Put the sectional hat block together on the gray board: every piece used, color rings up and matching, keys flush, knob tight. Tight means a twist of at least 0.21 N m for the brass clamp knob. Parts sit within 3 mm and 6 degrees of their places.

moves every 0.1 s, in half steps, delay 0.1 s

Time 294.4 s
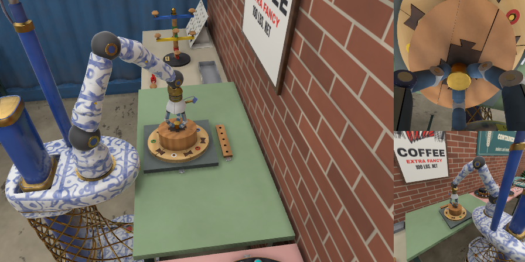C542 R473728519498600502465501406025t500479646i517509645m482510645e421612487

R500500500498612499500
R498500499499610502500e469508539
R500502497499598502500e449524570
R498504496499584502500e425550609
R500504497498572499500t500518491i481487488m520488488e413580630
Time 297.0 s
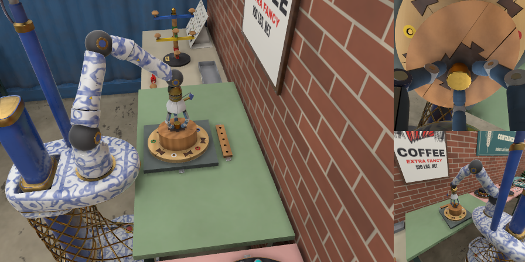C542 R473728519498600500540501408039t500472647i524514647m476514646e413616499

R500500500498388499500
R500500500500388500500
R500498500501388498500
R500498500501388498500e512492479
R500500500500388500500
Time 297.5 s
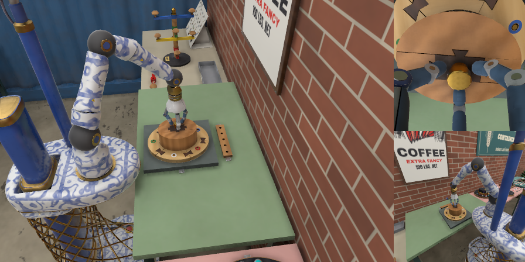C542 R473728519500600499599500487039t500472647i524514647m476514646e417613492

R499500502500386500500
R500498500500388500500
R498498499500388500500
R500500500500388500500
R500500500500388500500
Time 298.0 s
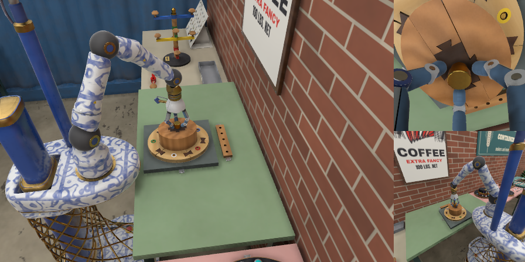C542 R473728520500600499560500580039t500472647i524514647m476514646e421612486

R500500500499388502500e514498486
R501500498499386502500
R500500500500386500500
R500500500500388500500
R500498500500388500500
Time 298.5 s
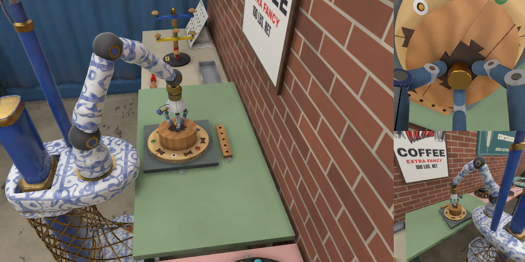C542 R473728520500600499471501596039t500472647i524514647m476514646e425611483

R500500500500388500500
R500500500500386500500e511500486
R498500499500386500500
R500498500500388500500
R501500498500388500500
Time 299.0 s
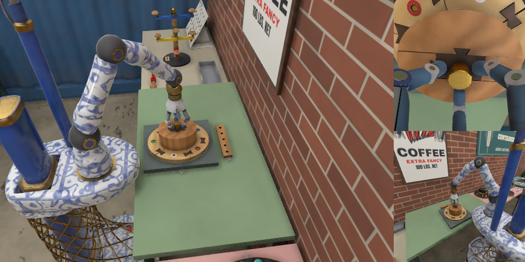C542 R473728520500600499403500523039t500472647i524514647m476514646e428611478

R501500498500394500500t500504500i497498500m501499501
R500500500500432500500t500509500i493495500m506496501
Rt500504499i498498499m503499500
Rt500508497i490494496m510495496
Rt500515493i481489490m519489490
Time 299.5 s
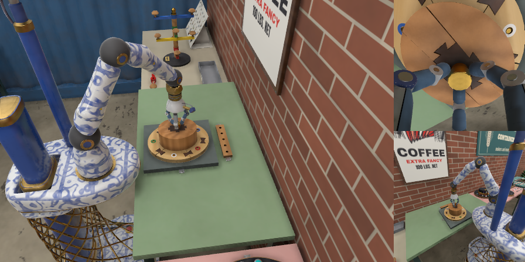C542 R473728520500600499411499453030t500478647i520511647m480512647e432612475

Rt500518492i477487488m521487488
hold
Rt500517492i478488487m521487488
Ri477488487
Rt500518491i477487486m522487487
Ri476487486m522486487
Ri476487485m523486486
Rt500519491i475487485
Rt500519490i474486484m524485485
R499496502t500520490
Ri473486483m525485484
Rt500521489i473485483m525484484
Rt500522488i471484480m527483482
hold
R500496500500524500500
R500496500500568500500
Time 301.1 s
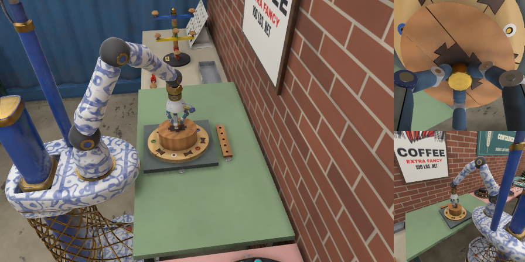C542 R473728520500600499411499454025t500481646i518510646m482511646e431612475

R500496500500602500500e479496519
R500496500500614500500
R500496500500612500500
R500496500500612500500
R500496500500614500500
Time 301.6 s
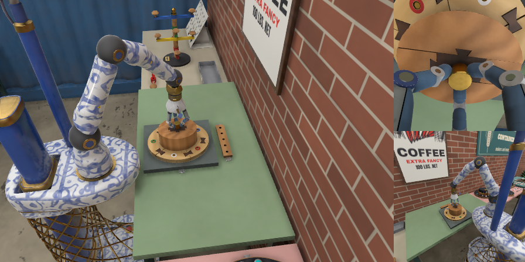C542 R473728519499600499407500536025t500481646i518510646m482511646e428611479

R500496500500614500500
R500496500500612500500
R500496500500614500500e481500521
R500496500500614500500
R500496500500614500500
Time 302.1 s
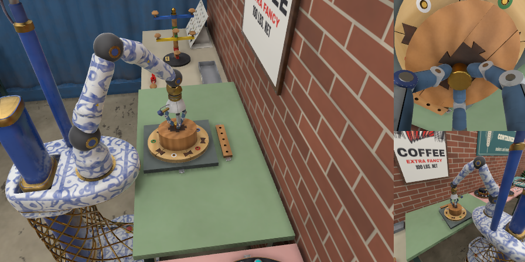C542 R473728519499600499484501599025t500481646i518509646m482511646e424611483

R500496500500614500500
R500496500498612499500
R500496500498612499500
R500496500500614500500e481504523
R501496498501614498500
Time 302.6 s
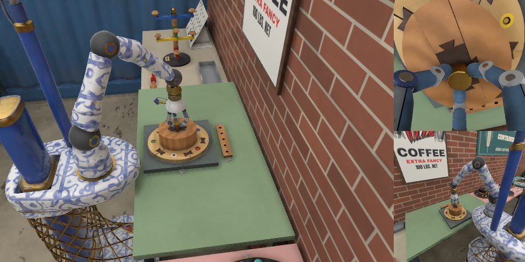C542 R473728519499600499577501563025t500480646i518509646m482511646e420612488

R501498498500614500500
R501498498500614500500
R500496500500612500500i470486480m526483482
R498496499498614499500
R498498499500614500500e476510530
